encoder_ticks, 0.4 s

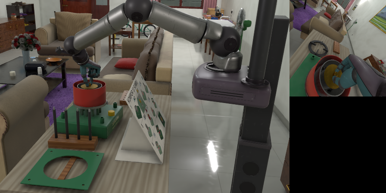R joints -26 71 -38 59 -3 67 106, 661 -35 221, -2 -5 -100, -11 -99 5, 5, tips 16 32 124, 16 60 126, 6 45 63, -10 43 56, -22 42 51. Torso joints 859. Base. Camera -3 1185 666, 28 -89 -35, -95 -31 3
1753,2853,1620,2722,2010,2806,3249,5,16,32,124,16,60,126,6,45,63,-10,43,56,-22,42,51,859,0,0,2048

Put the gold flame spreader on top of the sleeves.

1753,2854,1621,2721,2010,2806,3249,28,15,14,124,15,75,125,6,43,67,-10,41,60,-21,39,55,858,0,0,2048
